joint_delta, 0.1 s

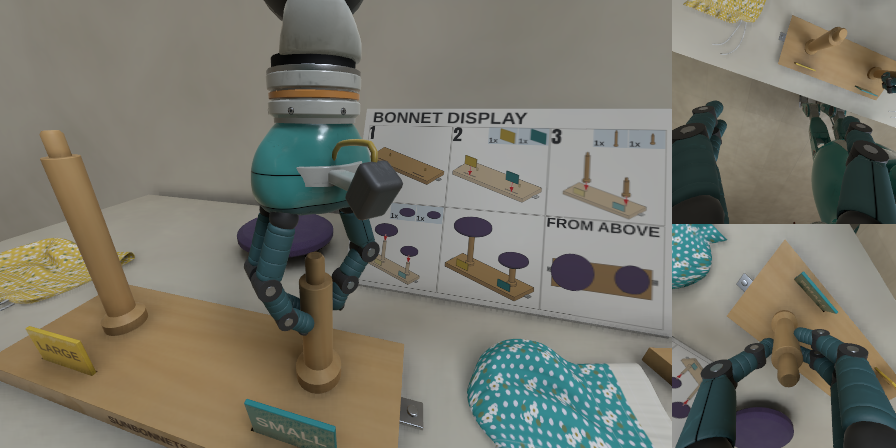R joints 111 34 -95 104 98 -68 -31, 388 16 111, -2 1 -100, -51 86 2, 18, tips 0 -17 145, 12 19 146, -12 17 146. L joints 9 132 18 111 -47 85 -60, 351 344 353, 0 0 -100, 1 -100 0, 126, tips 0 75 145, 12 -74 147, -12 -74 147. Torso joints 462. Base. Head 0 23. Camera 200 0 265, 92 0 -40, 0 -100 0

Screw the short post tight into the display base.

R511499485501512516762485t500523489i500482493m500483493 L499500500500500500500500 B500500500
